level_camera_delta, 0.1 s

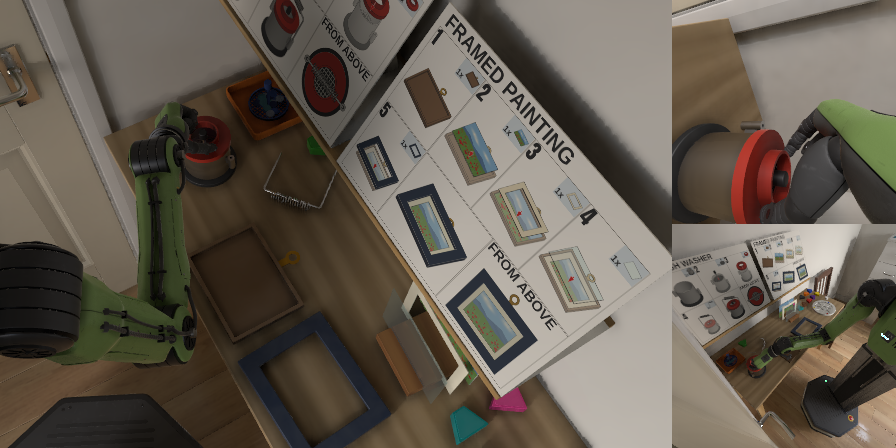R -188 1151 791, 57 72 39, -57 0 82, 39, tips 14 10 124, 14 83 125, 6 45 63, -10 43 55. Base. Camera 1257, 5 88 46, 100 -6 0

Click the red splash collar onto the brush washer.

R500500500500500500507t500495500i500505500m500500506r500499505 B500500500
